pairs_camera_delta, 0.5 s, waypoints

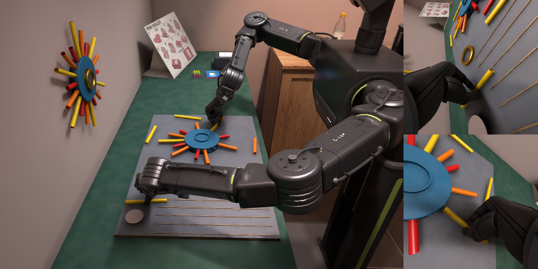R 58 -44 1169, 22 86 46, -86 -5 51, 0, tips 13 29 104, 14 47 105, 6 37 55, -9 35 50, -18 34 45. L -154 183 834, -35 80 49, 8 55 -83, 0, tips 13 -31 105, 13 -48 106, 5 -37 57, -8 -33 51, -18 -33 46. Base. Camera 635, 0 -84 -55

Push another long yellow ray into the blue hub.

R: position x=-2 y=+4 z=-6 rotation rx=+0.0 ry=+0.0 rz=-0.1 grip=-1 thumb thumb_x=+0 thumb_y=+5 thumb_z=-1 index index_x=+0 index_y=-6 index_z=-2 middle middle_x=+0 middle_y=+0 middle_z=+1 ring ring_x=+0 ring_y=+0 ring_z=+0 little little_x=+0 little_y=+0 little_z=+0 | L: position x=+0 y=+2 z=+0 rotation rx=-0.1 ry=+0.1 rz=-0.1 thumb thumb_x=+1 thumb_y=-8 thumb_z=-2 index index_x=+1 index_y=+8 index_z=-3 middle middle_x=+0 middle_y=+0 middle_z=+0 ring ring_x=+0 ring_y=+0 ring_z=+0 little little_x=+0 little_y=+0 little_z=+1 | base forward=+0 left=+0 turn_left=+0.0
